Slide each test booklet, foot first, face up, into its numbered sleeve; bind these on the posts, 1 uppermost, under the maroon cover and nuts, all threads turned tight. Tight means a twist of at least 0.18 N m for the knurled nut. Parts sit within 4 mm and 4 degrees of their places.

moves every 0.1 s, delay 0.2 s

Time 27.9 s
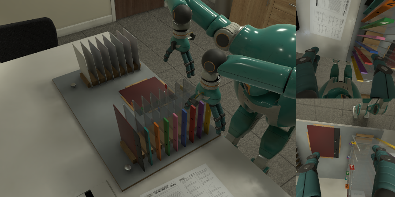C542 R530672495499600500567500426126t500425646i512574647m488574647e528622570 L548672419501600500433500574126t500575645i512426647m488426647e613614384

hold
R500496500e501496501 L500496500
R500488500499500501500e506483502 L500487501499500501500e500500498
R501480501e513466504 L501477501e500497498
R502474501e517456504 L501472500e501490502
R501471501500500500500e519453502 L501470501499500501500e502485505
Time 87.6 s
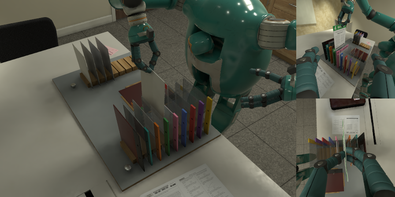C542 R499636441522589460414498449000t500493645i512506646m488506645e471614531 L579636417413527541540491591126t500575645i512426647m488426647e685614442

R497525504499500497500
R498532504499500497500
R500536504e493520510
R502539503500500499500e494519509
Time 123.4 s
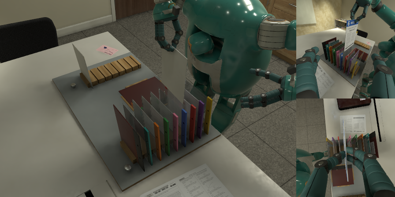C542 R518624456519590461413498451000t500494645i512507646m488507646e473596540 L579636417413527541540491591126t500575645i512426647m488426647e685615442

hold
R501503500501500501500
R501507500502501501500
R500509499
R498509499
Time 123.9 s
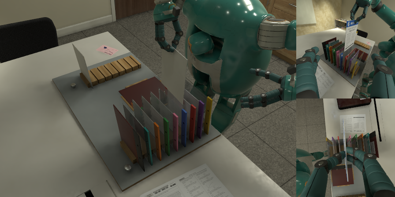C542 R519625456519591462413498451000t500494645i512507646m488507646e473596539 L578636417413527541540491591126t500575645i512426647m488426647e685615442

R496506497
R494504496
R495502495
R497501494
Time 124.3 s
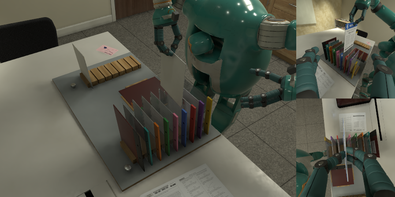C542 R517628455518591463412498452000t500494645i512507646m488507646e472598539 L578636417413527541540491591126t500575645i512426647m488426647e685615442

R501500494
R503500494
R503501496
R502503498
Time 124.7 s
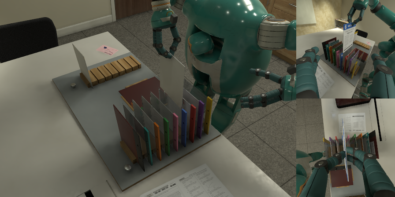C542 R517629452518591463412498452000t500494645i512507646m488507646e473598537 L578636417413527541540491591126t500575645i512426647m488426647e685615442

R500505500500499500500
R499508500
R499513502498498499500
R499517504497498498500
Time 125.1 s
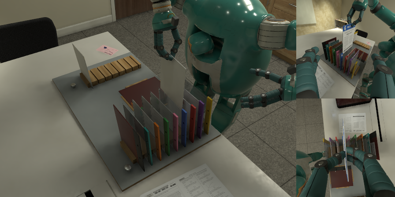C542 R517630451519591463413498451000t500494645i512507646m488507646e473599536 L579636417413527541540491591126t500575645i512426647m488426647e685615442

R499512503
hold
hold
hold
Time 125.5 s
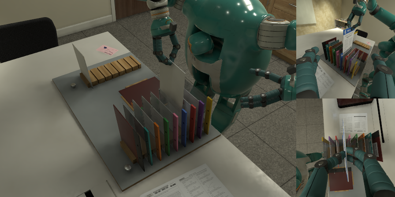C542 R517636452521590461414498450000t500494645i512507646m488507646e470603538 L578636417413527541540491591126t500575645i512426647m488426647e685615442

R499504501
R498510502499499499500t500526484
R497519503499499497500
R496525504499499496500e491515510
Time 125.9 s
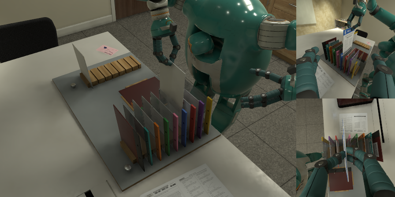C542 R517637452521590461414498449000t500494645i512507646m488507646e470604538 L579636417413527541540491591126t500575645i512426647m488426647e685615442

R498531504499500497500
R500535504499500498500
R502539503
R503540502
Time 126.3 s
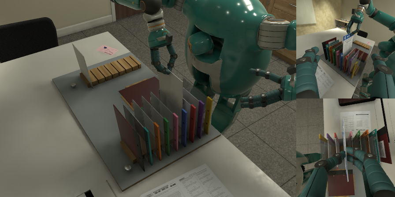C542 R516649454525588460414501449000t500494645i512507646m488507646e467610542 L578636417413527541540491591126t500575645i512426647m488426647e685615442

R504540502
R503537502t500520489i500483491m500485493
R502528502t500507497i500494498m500495498
R502518501t500499500i500501500m500501500
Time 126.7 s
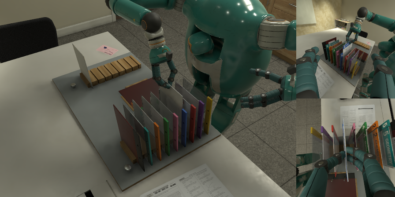C542 R517667455526588460414502448000t500494645i512507646m488507646e464620543 L578636417413527541540491591126t500575645i512426647m488426647e685615442

R501508500t500498500i500502500m500502500
Rt500497499i500503499m500503499
Rt500497499i500504499m500504499
Rt500494500i500505500m500505500
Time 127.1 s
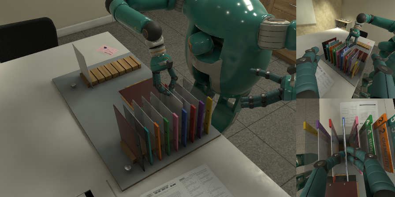C542 R517674455526588460414501448001t500491645i512509647m488509646e464625543 L579636417413527541540491591126t500575645i512426647m488426647e685615442

Ri500503501m500503501
Ri500502501m500502501
R500496500e500494501
R499491500
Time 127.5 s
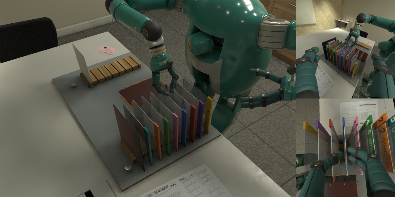C542 R517674455526588460414501448011t500485645i512514646m488514646e464625543 L579636417413527541540491591126t500575645i512426647m488426647e685615442

R495486503
R489482507
R481483514
R473488522
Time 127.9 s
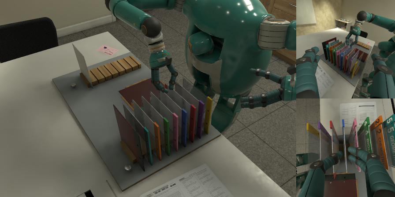C542 R516669456525588460414501449012t500485645i512514647m488514647e464622544 L579636417413527541540491591126t500575645i512426647m488426647e685615442

R466493529
R461496532500499500500
R459498534e495498545
R460498534
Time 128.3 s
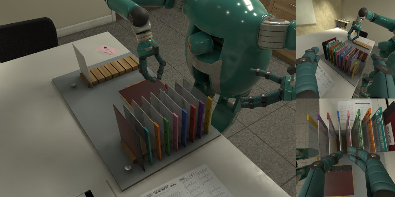C542 R503664467526588460414501448012t500485645i512514647m488514647e461620557 L579636417413527541540491591126t500575645i512426647m488426647e685615442

R460498534501500500500
R459499534
R459501534501499500500
R460502534
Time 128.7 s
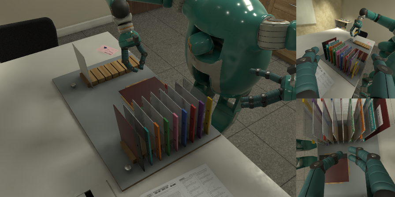C542 R485663482526588460415502448012t500485645i512514647m488514647e459620577 L579636417413527541540491591126t500575645i512426647m488426647e685615442

R459502534
R459502534e508496526
R459503534e508496523
R459503534e507498519
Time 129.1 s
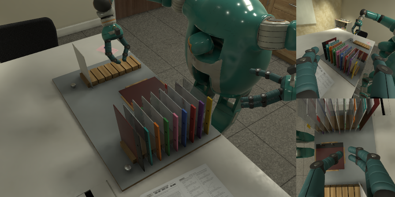C542 R466664498526588461415502447012t500485645i512514647m488514647e462620592 L579636417413527541540491591126t500575645i512426647m488426647e685615442

R459504534501499500500e506498515
R459504534
R460505534
R460506534
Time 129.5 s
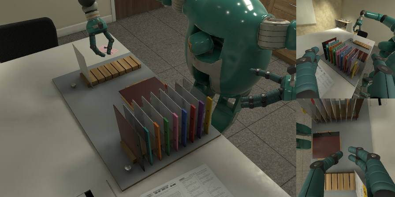C542 R448665513527588462416502446012t500485645i512514647m488514647e465619602 L579636417413527541540491591126t500575645i512426647m488426647e685615442

R459506533
R459506533
R460506533501499500500
R461506533
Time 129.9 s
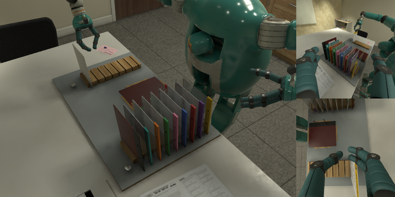C542 R430667528527588462416502446012t500485645i512514647m488514647e466620605 L579636417413527541540491591126t500575645i512426647m488426647e685614442

R463506530501500501500
R467505526e493503483
R477503518
R487501511
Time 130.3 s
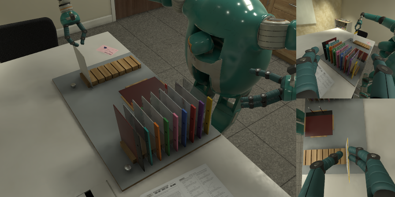C542 R414670542528588462416503446012t500485645i512514647m488514647e464624600 L578636417413527541540491591126t500575645i512426647m488426647e685614442

R494501505
R498501502
hold
R499500500
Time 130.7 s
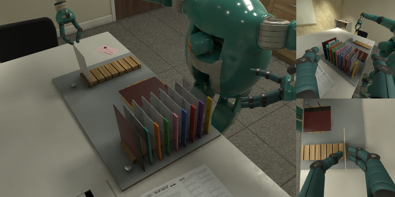C542 R409671547527589463416503446012t500485645i512514647m488514647e462624595 L579636417413527541540491591126t500575645i512426647m488426647e685615442

hold
hold
R501503500
R501506500
R501511501
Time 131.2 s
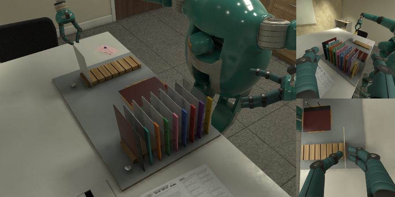C542 R408671547527589463416503446012t500485645i512514647m488514647e462624595 L578636417413527541540491591126t500575645i512426647m488426647e685615442

R502516501
R502518501
R501517501t500504500i500496500m500496500
R501513501i500495500m500495500
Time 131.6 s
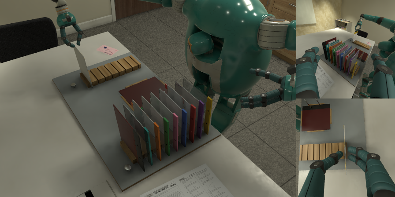C542 R409676547527589463416503446012t500485645i512514647m488514647e463626596 L579636417413527541540491591126t500575645i512426647m488426647e685615442

R501509501t500505500i500495500m500495500
Rt500505500i500494500m500495500
Rt500504500i500495500m500495500
Rt500505500i500495500m500495500
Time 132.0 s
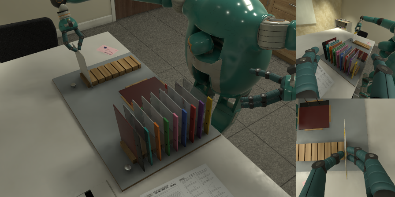C542 R409682548527589463416503446004t500489645i512510647m488510647e463628598 L578636417413527541540491591126t500575645i512426647m488426647e685615442

Rt500510495i500492496m500493496
Rt500520488i500484491m500486492
R500497499t500527482i500478487m500479488
R500492499m500480489
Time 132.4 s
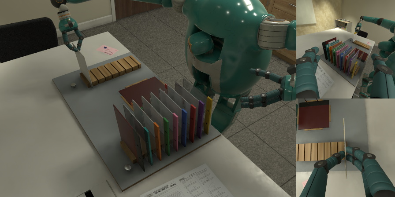C542 R409682548527589463416503446000t500492645i512507647m488506647e463628598 L579636417413527541540491591126t500575645i512426647m488426647e685615442

R499484498i500478488m500479489
R500479496
R505477490501499499500
R510477482
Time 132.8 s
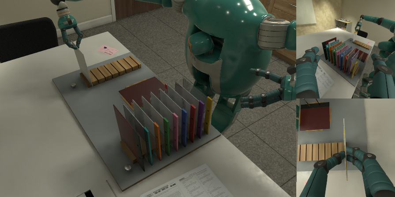C542 R409677547527589463416503446000t500493644i512506646m488506646e463627597 L578636417413527541540491591126t500575645i512426647m488426647e685615442

R516479472500500500500
R521482465e502489501
R524484461
R526485460
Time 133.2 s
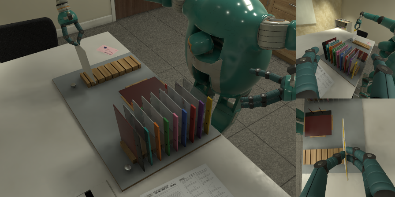C542 R415668537527589464416503445000t500493644i512506646m488506646e463624596 L578636417413527541540491591126t500575645i512426647m488426647e685615442

R528486462
R529484465
R534482472
R538481480
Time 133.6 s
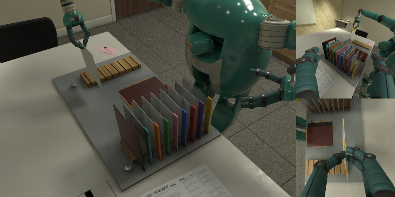C542 R426661520527589464416503446000t500493644i512506646m488506646e462620594 L578636417413527541540491591126t500575645i512426647m488426647e685614442

R542479487e506487512
R544478491500501500500
R545478493
R545478493500501500500
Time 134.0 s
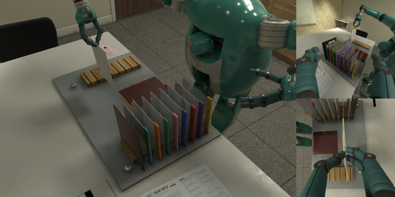C542 R444652512527589464416503446000t500493644i512506646m488506646e464616596 L578636417413527541540491591126t500575645i512426647m488426647e685614442

R545478494500501501500
R546477493
R545478494
R545478493500501500500
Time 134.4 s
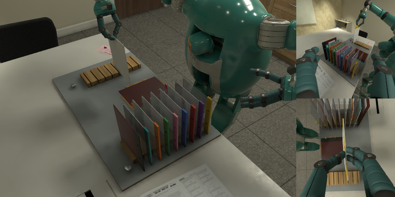C542 R464642509524590463415501447000t500493644i512506646m488506646e466611600 L578636417413527541540491591126t500575645i512426647m488426647e685615442

R545478493
R545478493
R545479492500500500500e500484484
R545480491e500483481
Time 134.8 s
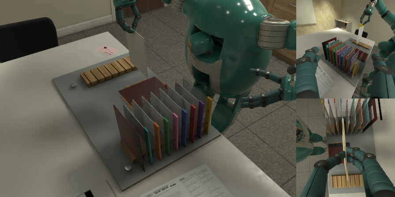C542 R484632505523590463414501448000t500493644i512506646m488506646e466607598 L578636417413527541540491591126t500575645i512426647m488426647e685615442

R544484487500501500500
R543488483500501500500t500525485i500477487
R542494478500501500500
R541497474500501501500
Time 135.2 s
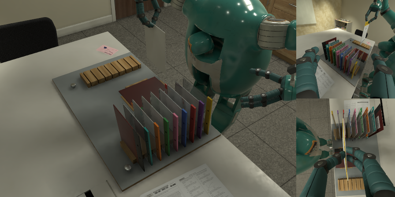C542 R504625500522590463414500449000t500493644i512506646m488506646e466600589 L579636417413527541540491591126t500575645i512426647m488426647e685615442

R542499471
R542500470
R541501471500501500500
R540500472e518482456
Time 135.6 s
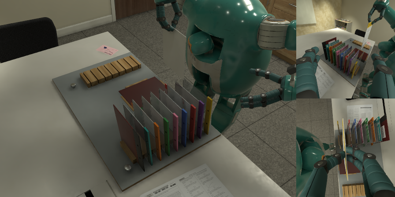C542 R523624488521591463413499450000t500493644i512506646m488506646e466594569 L578636417413527541540491591126t500575645i512426647m488426647e685615442

R536500474499501501500
R530500478
R521501485
R512500492
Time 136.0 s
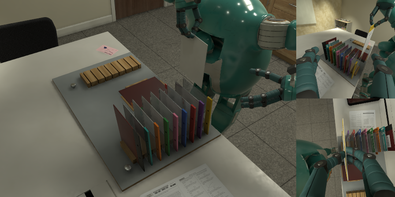C542 R540624476519591463413498451000t500493644i512506646m488506646e474587549 L579636417413527541540491591126t500575645i512426647m488426647e685615442

R506500496500500500500
hold
hold
hold
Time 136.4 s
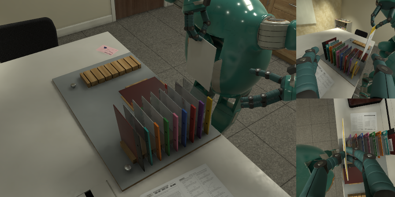C542 R545624473519591463413498451000t500493644i512506646m488506646e478585542 L578636417413527541540491591126t500575645i512426647m488426647e685615442

R501502500499501501500
R501506500499502502500
R500508499500502502500
R499508498
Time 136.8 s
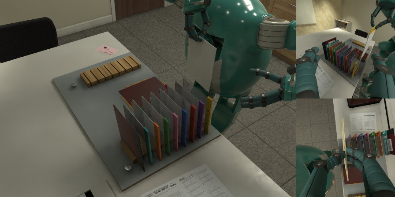C542 R545625473517591461412497452000t500493644i512506646m488506646e478585542 L578636417413527541540491591126t500575645i512426647m488426647e685615442

R497506497
R494504497
R494502496
R497501494
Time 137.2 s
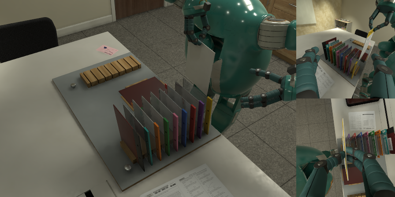C542 R544628472516591462412496453000t500493644i512506646m488506646e478585541 L579636417413527541540491591126t500575645i512426647m488426647e685615442

R501500493
R503500494
R502501496
R501503498
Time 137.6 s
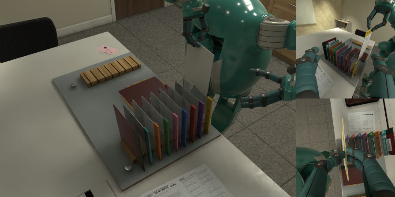C542 R543628469516591462412496453000t500493644i512506646m488506646e478586540 L578636417413527541540491591126t500575645i512426647m488426647e685615442

R501505500500499500500
R500508501
R499514502498498499500
R499517504497498498500
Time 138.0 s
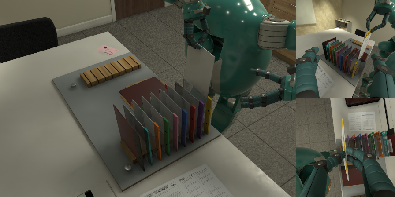C542 R544630468516591462412496453000t500493644i512506646m488506646e478587539 L578636417413527541540491591126t500575645i512426647m488426647e685615442

R499512503
hold
hold
hold
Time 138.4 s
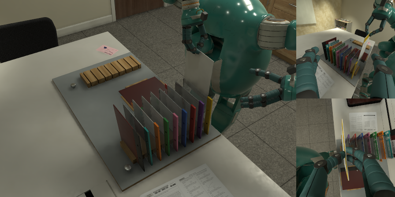C542 R543636469518590460413496451000t500493644i512506646m488506646e475591540 L578636417413527541540491591126t500575645i512426647m488426647e685615442

R499504501
R498510503499500499500
R498518504499499498500
R498525504499499498500e492511505
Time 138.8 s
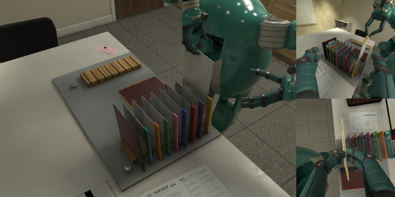C542 R543637470518590460413496451000t500493644i512506646m488506646e475591540 L579636417413527541540491591126t500575645i512426647m488426647e685615442

R499531504499500498500
R500535504499500498500
R502539503
R503540503
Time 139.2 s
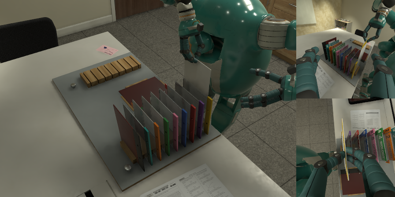C542 R542649471521588458413498451000t500493644i512506646m488506646e472596542 L579636417413527541540491591126t500575645i512426647m488426647e685614442

R504540503
R503537502t500519490i500482491m500484492
R503528502t500507497i500494497m500494498
R501518501t500499500i500501500m500501500
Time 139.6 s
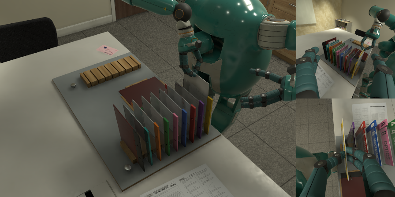C542 R544667472522588458413498451000t500493644i512506646m488506646e469606539 L578636417413527541540491591126t500575645i512426647m488426647e685614442

R500509501t500498500i500502500m500502500
R500502500t500497500i500503500m500503500
Rt500497499i500504499m500504499
Rt500495500i500505500m500505500
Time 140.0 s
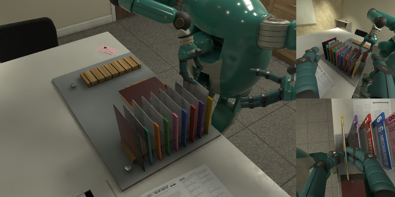C542 R544674473522588458413498451001t500490645i512508647m488509647e469612536 L578636417413527541540491591126t500575645i512426647m488426647e685614442

R500500500
L499500501
R500496500e501493501 L496500505500501500500
R499492500i500501500 L491500511499503499500
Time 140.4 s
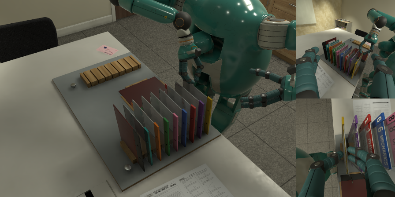C542 R544674472522588458413498451010t500486645i512513647m488513646e469611536 L578636417413527541540491591126t500575645i512426647m488426647e685614442

R495487501499500499500 L483500520497504497500
R490484504498500498500 L475501529496506496500
R480485510496500497500 L470501536495507496500
R471488514494500495500 L467501539494508496500
